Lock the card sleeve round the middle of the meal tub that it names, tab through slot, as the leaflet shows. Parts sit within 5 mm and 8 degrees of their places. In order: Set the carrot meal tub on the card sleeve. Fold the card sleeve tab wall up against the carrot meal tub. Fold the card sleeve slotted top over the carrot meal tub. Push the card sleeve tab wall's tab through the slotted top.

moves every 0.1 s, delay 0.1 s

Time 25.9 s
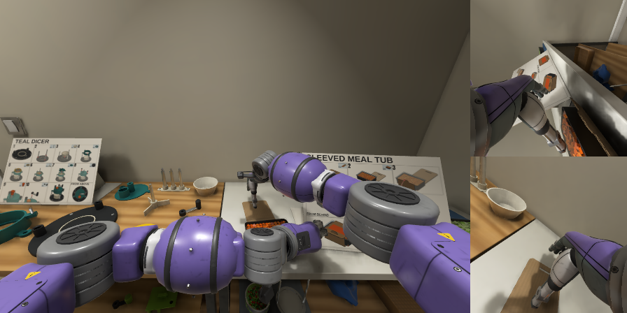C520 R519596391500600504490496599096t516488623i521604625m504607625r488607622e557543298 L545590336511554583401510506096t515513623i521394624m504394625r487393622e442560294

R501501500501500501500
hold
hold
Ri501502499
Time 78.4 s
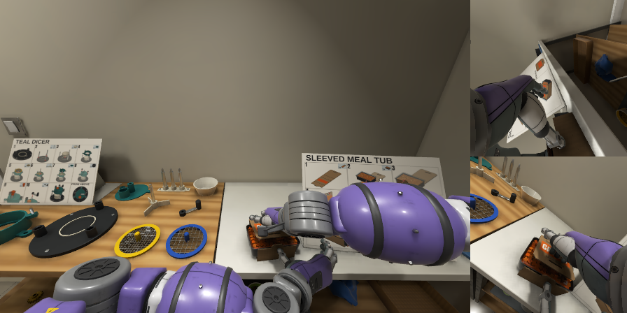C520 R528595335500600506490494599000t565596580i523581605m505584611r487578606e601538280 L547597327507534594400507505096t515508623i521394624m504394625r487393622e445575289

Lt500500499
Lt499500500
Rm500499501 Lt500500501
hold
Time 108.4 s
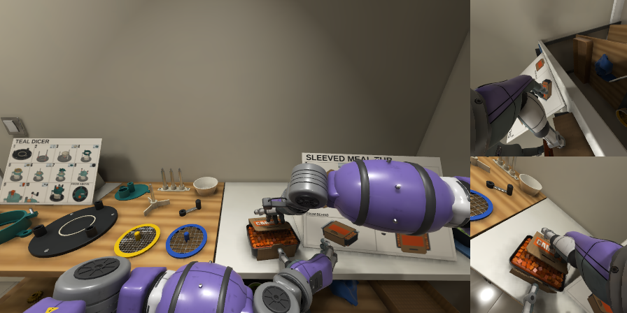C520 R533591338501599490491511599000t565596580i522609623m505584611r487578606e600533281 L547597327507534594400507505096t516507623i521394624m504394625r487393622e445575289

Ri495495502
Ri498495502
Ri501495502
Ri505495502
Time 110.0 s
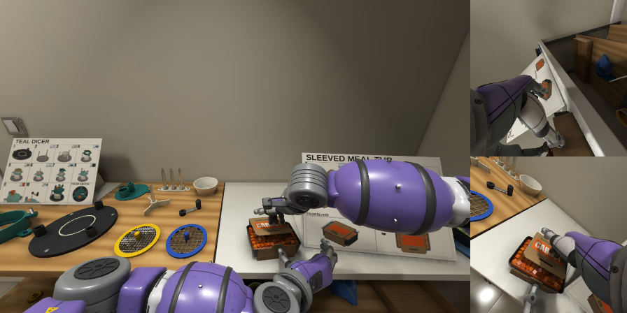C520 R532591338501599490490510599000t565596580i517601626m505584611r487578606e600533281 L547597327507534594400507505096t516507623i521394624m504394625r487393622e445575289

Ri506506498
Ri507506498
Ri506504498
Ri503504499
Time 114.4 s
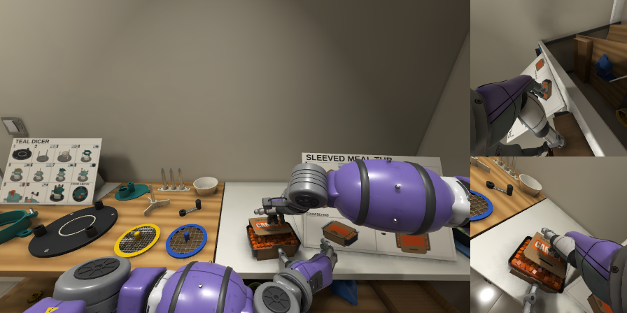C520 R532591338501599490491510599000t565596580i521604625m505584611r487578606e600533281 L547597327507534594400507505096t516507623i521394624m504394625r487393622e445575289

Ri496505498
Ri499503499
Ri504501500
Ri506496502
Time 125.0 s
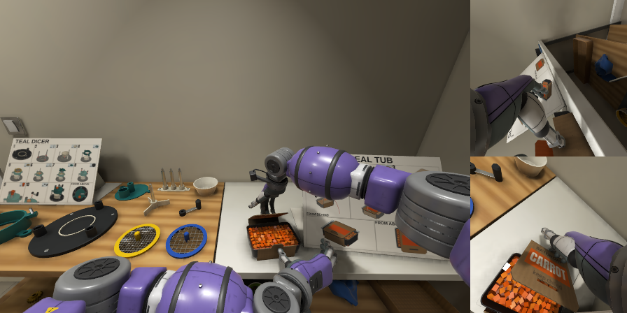C520 R530596355504591459492541591000t565596580i521604625m505585610r487578606e578536293 L547597327507534594400507505096t516507623i521394624m504394625r487393622e445575288

R501495489506501501500
R501497488509500501500
R502498487511500501500e524493488
R502499486512500501500i500502499
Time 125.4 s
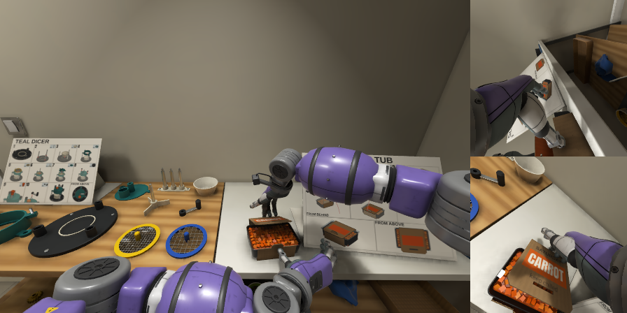C520 R531595351503596471492529595000t565596580i521605625m505585611r487578606e587534289 L547597327507534594400507505096t516507623i521394624m504394625r487393622e445575288

R501500487511500501500i500503499
R500501491507500501500i500504498
Ri500505498
R500501500i500502499
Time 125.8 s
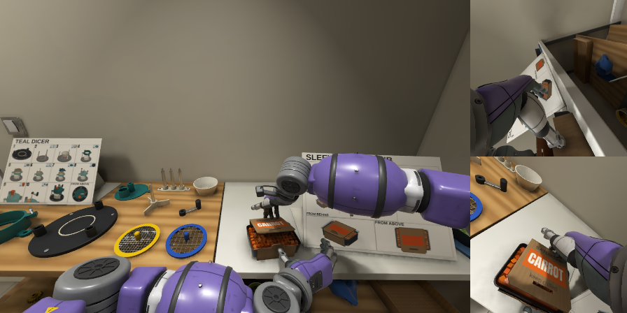C520 R531594348502598482492518598000t565596580i521606624m505585611r487578606e592533286 L547597327507534594400507505096t516507623i521394624m504394625r487393622e445575289

Ri500503499
Ri501500500
Ri500499500
hold
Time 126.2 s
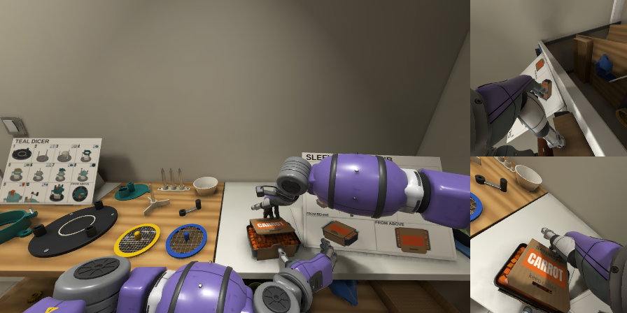C520 R531595348502598481492519598000t565596580i521607624m505585611r487578606e592533286 L547597327507534594400507505096t516507623i521394624m504394625r487393622e445575289

hold
Ri500495502
hold
hold
Ri500497501
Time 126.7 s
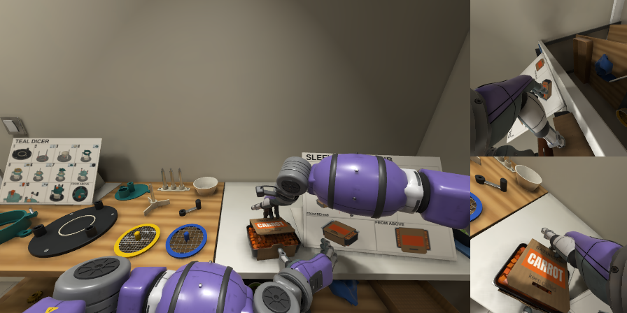C520 R531594348502598481492519598000t565596580i521605625m505584610r487578606e592533286 L547597327507534594400507505096t516507623i521394624m504394625r487393622e445575289

Ri500499500
Ri500501499
Ri500503499
Ri500506498
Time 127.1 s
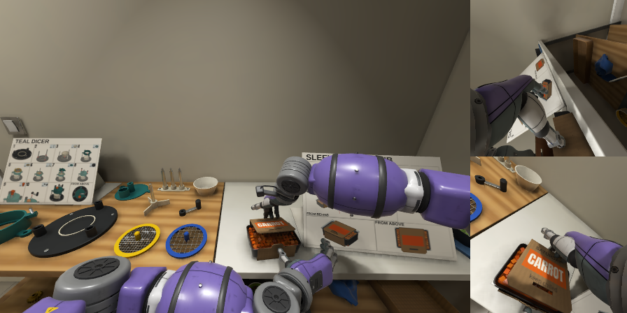C520 R531594348502598481492519598000t565596580i521603625m505584610r487578606e592533286 L547597327507534594400507505096t516507623i521394624m504394625r487393622e445575289

hold
Ri500503499
Ri500499500
Ri500498501
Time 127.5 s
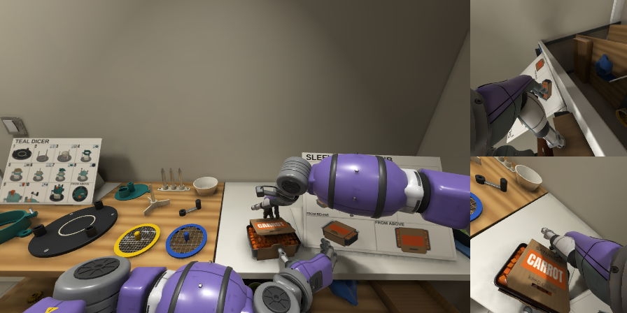C520 R531595348502598481492519598000t565596580i521608623m505585610r487578606e592533286 L547597327507534594400507505096t516507623i521394624m504394625r487393622e445575289

Ri500498501
Ri500498501
Ri500499500
hold
hold
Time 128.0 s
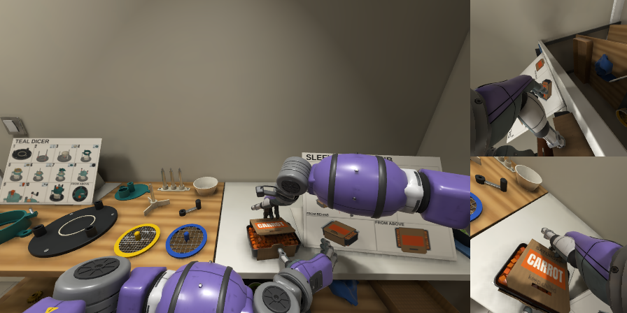C520 R531595348502598481492519598000t565596580i521604625m505585610r487578606e592533286 L547597327507534594400507505096t516507623i521394624m504394625r487393622e445575289

Ri500503499
Ri500505498
hold
Ri500502499
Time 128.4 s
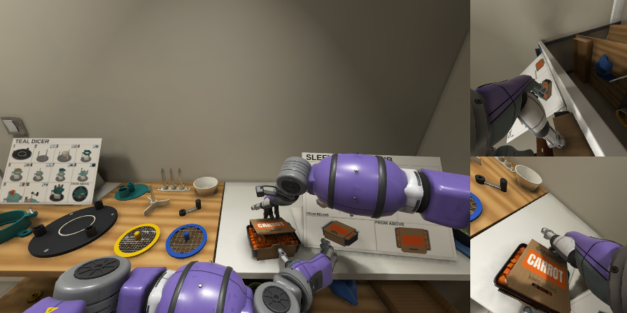C520 R531595348502598481492519598000t565596580i521605624m505585610r487578606e592533286 L547597327507534594400507505096t516507623i521394624m504394625r487393622e445575289

Ri500501500
hold
hold
hold
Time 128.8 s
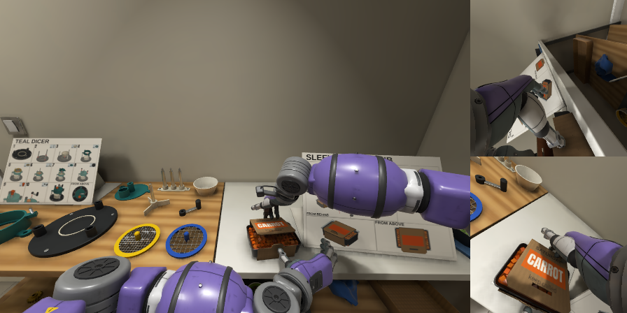C520 R531595348502598481492519598000t565596580i521606624m505585610r487578606e592533286 L547597327507534594400507505096t516507623i521394624m504394625r487393622e445575289

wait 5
Ri500499500
hold
Lt500500499
Ri500498501
Ri500497501
Ri500498501
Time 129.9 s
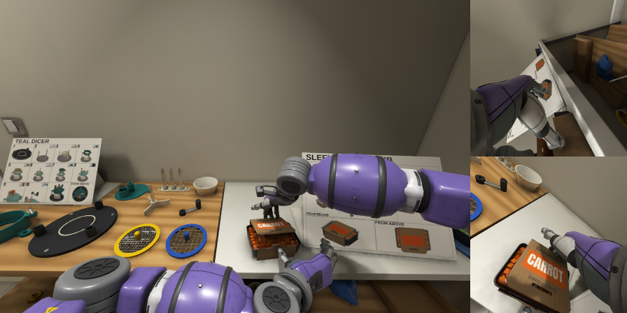C520 R531595348502598481492519598000t565596580i521605624m505585610r487578606e592533286 L547597327507534594400507505096t516507623i521394624m504394625r487393622e445575289

Ri500502500 Lt500500501
Ri500499500
Ri500501500
Ri500502499
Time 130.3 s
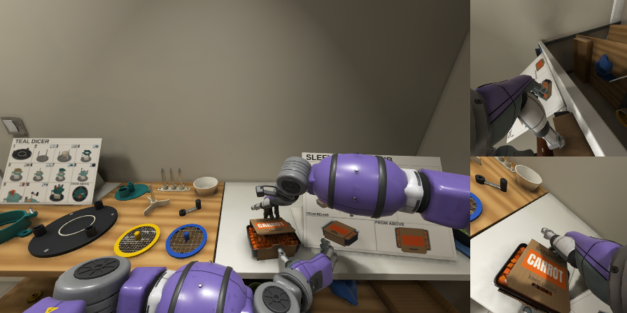C520 R531595348502598481492519598000t565596580i521603625m505584610r487578606e592533286 L547597327507534594400507505096t516507623i521394624m504394625r487393622e445575289

Ri501505498
hold
hold
Ri500505498
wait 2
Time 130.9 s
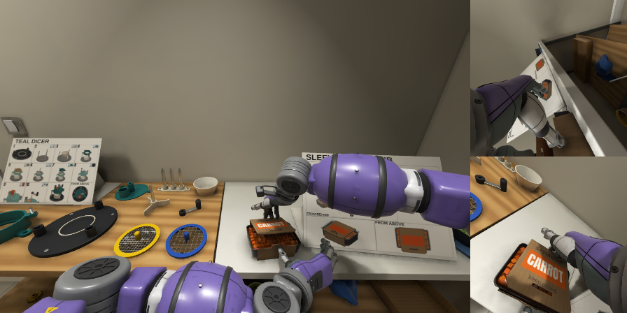C520 R531595348502598481492519598000t565596580i521605624m505585610r487578606e592533286 L547597327507534594400507505096t516507624i521394624m504394625r487393622e445575289

Ri500502499
Ri500501500
Ri500501500
hold
hold
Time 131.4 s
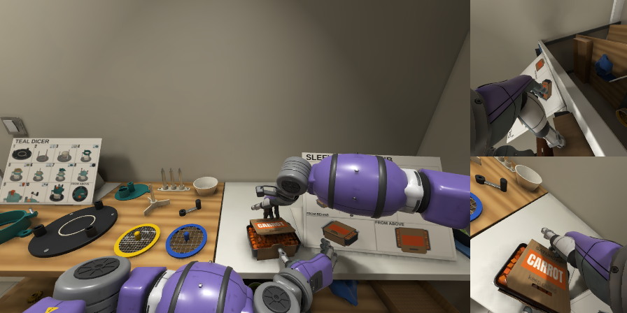C520 R531595348502598481492519598000t565596580i521606624m505585610r487578606e592533286 L547597327507534594400507505096t516507624i521394624m504394625r487393622e445575289

hold
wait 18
R501502497504500500500 L500500500500501500500
R501503493508500500500
R501504491510500501500 L500500500500501500500
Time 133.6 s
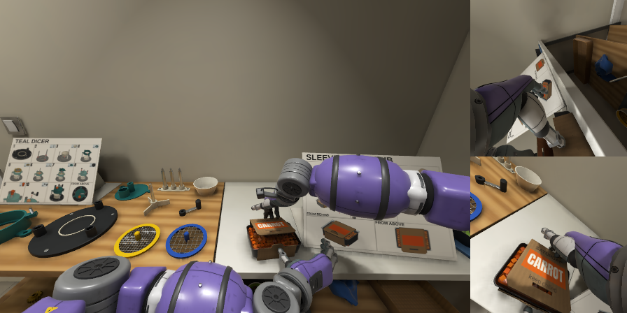C520 R531595347502599485492515598000t565596580i521605624m505585610r487578606e593533286 L547597327508534594400507505096t516507624i521394624m504394625r487393622e445575289

R501504491510500501500 L500501501
R501505493509500501500
R500505494508500501500i500501500
R500505496506500501500i500501499
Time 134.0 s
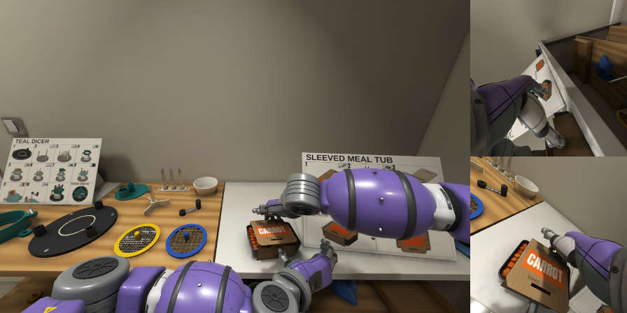C520 R532596345500600499491501600000t565596580i521606624m505585610r487578606e598535282 L547597327508534594400507506096t516507623i521394624m504394625r487393622e445575289

R500504497 Lt501500500
R500503498501500500500m500499501
R500503499i500496502
hold
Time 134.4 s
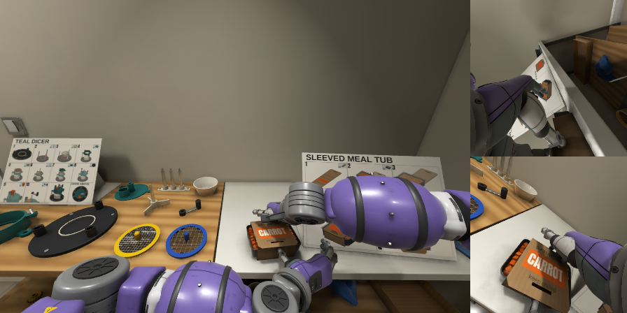C520 R532597344500600505492495600000t565596580i521606624m505585610r487578606e600537281 L547597327508534594400507506096t516507623i521394624m504394625r487393622e445575289

hold
Ri500501500
Ri500503499
Ri500505498
hold
Ri500501500
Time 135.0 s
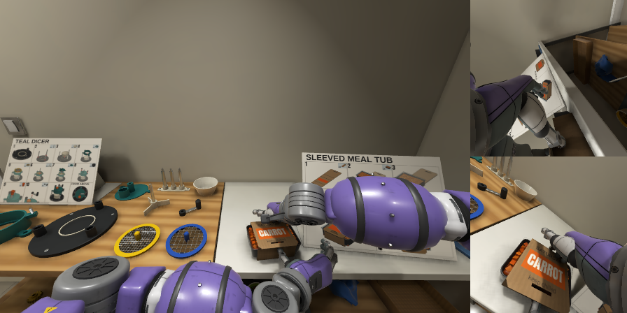C520 R532597344500600505492495600000t565596580i521607624m505584610r487578606e600537281 L547597327508534594400507506096t516508623i521394624m504394625r487393622e445575289

Ri500499500
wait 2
Ri500497501
hold
Ri500497501
Ri500497501
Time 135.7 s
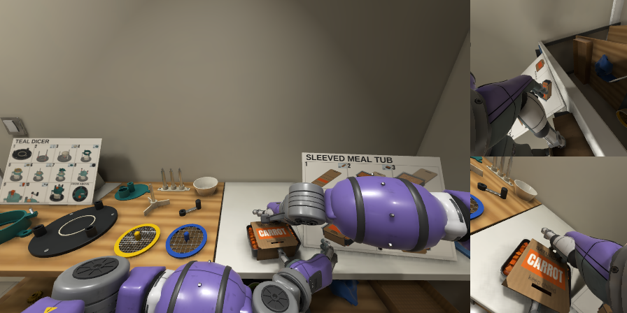C520 R532597344500600505492495600000t565596580i521604625m505584610r487578606e600537281 L547597327508534594400507506096t516508623i521394624m504394625r487393622e445575289

Ri500495502
hold
hold
Ri499499500
Ri499503499
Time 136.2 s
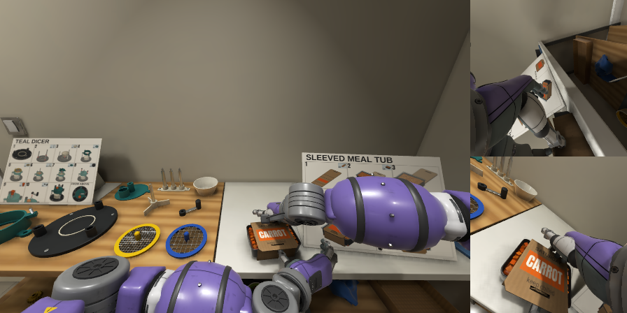C520 R532597344500600505492495600000t565596580i521602625m505583611r487578606e600537281 L547597327508534594400507506096t517508623i521394624m504394625r487393622e445575289

Ri500507497
Ri500508497
Ri501507497
Ri501502499
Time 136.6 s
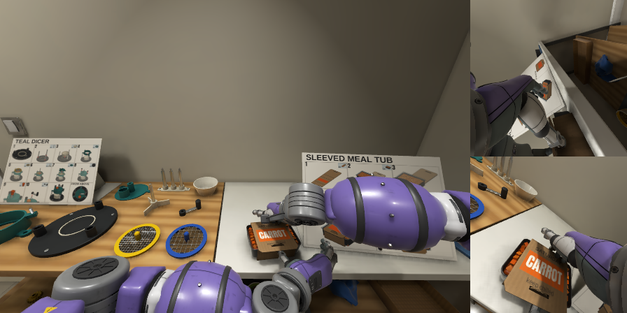C520 R532597344500600504491496600000t565596580i521607624m505584610r487578606e600537281 L547597327508534594400507506096t517508623i521394624m504394625r487393622e445575289

Ri500499500
hold
hold
Ri501505498 Lt499500500
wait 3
Ri500502499
Ri500501500
hold
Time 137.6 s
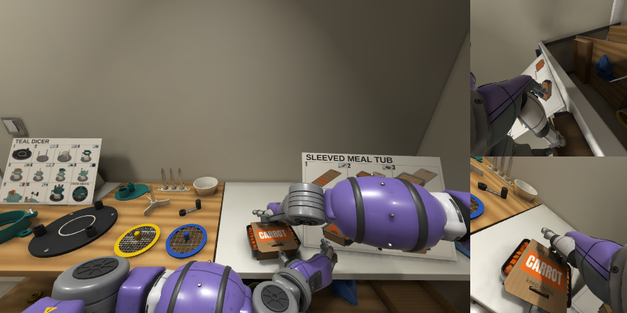C520 R532597344500600504491496600000t565596580i521604625m505584610r487578606e600537281 L547597327508534594400507506096t517508623i521394624m504394625r487393622e445575289

Ri500503499
Ri500501500
hold
hold
Lt499499500
hold
hold
hold
Lt498500500
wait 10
Lt498499500
hold
hold
hold
hold
hold
hold
hold
Lt498499500
hold
hold
Lt497500500
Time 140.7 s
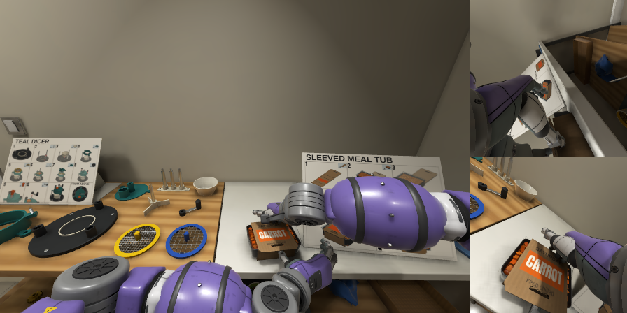C520 R532597344500600504491496600000t565596580i521606624m505584610r487578606e600537281 L547597327508534594400507506096t516507623i521394624m504394625r487393622e445575289

hold
hold
hold
Lt499499500
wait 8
Lt500499500
hold
hold
hold
hold
Ri501508496 Lt500500501
Ri501506498 Lt500500501
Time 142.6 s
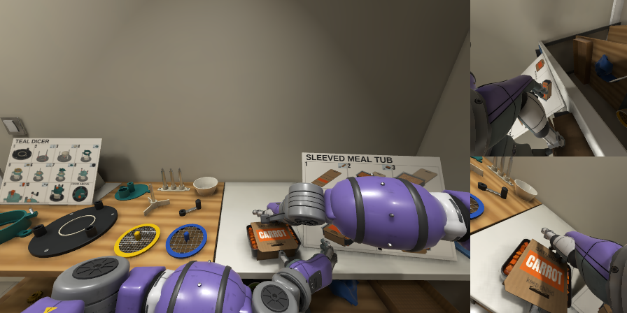C520 R532597344500600504491496600000t565596580i521606624m505584610r487578606e600537281 L547597327508534594400507506096t515507623i521394624m504394625r487393622e445575289

Ri502504498 Lt500500499
Ri502506497 Lt500500499
hold
Ri501507496
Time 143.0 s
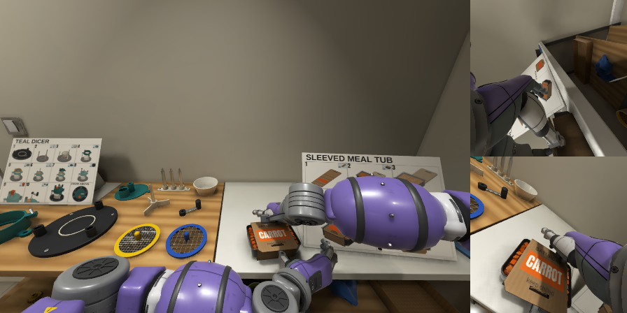C520 R532597344500600504491496600000t565596580i523612621m505584610r487578606e600537281 L547597327508534594400507506096t516507623i521394624m504394625r487393622e445575289

Ri501507496
Ri501507496
Ri501508495
Ri501507495
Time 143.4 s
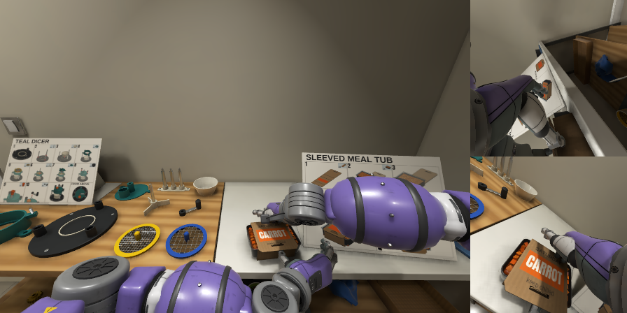C520 R532597344500600504491496600000t565596580i525623615m505584610r487578606e600537281 L547597327508534594400507506096t516507623i521394624m504394625r487393622e445575289

Ri500506496
Ri500506495
Ri500505495
hold
